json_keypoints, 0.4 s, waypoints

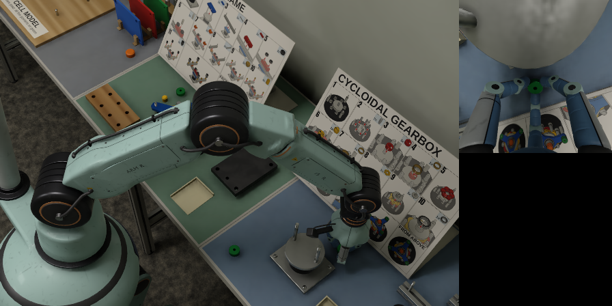R 435 -374 18, -1 0 -100, 81 59 0, 21, tips 0 -19 146, 15 8 147, -16 9 147. Base. Camera -164 -708 1265, 37 46 -81, 78 -62 0
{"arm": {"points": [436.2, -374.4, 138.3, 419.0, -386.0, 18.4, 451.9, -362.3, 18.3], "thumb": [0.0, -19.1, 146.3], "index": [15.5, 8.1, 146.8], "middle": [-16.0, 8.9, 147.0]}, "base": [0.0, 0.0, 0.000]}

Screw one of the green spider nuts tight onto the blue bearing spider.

{"arm": {"points": [436.2, -374.4, 151.2, 425.0, -381.7, 31.3, 445.7, -366.8, 31.2], "thumb": [0.0, -11.4, 143.2], "index": [6.1, 3.0, 141.8], "middle": [-5.6, 3.6, 141.9]}, "base": [-0.1, -0.1, 0.000]}
